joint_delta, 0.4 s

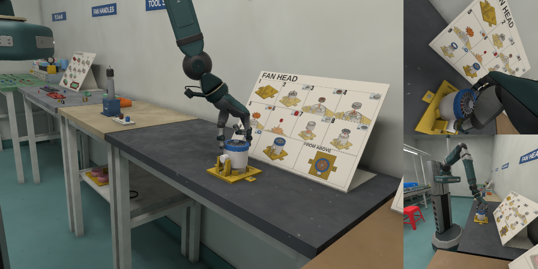R joints 10 60 100 -19 -24, 633 -97 89, 2 -25 -97, 99 16 -2, 46, tips 15 4 124, 16 87 125, 7 43 74. Torso joints 781. Base. Camera 321 -860 343, 26 93 -27, 97 -26 4

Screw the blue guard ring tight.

R529506508494948482t501516500i500488500m500500496 B500500500
